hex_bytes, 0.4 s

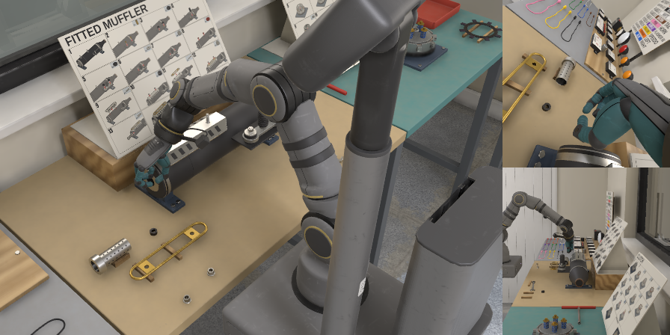R -214 902 978, 0 100 0, -86 0 -51, 1, tips 14 30 90, 15 49 92, 6 37 62. Base. Camera 1828, 0 66 75, 100 0 0

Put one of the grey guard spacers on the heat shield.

95F924AC97FC806A51C907F47C37FC7F18437F7800800800800800800
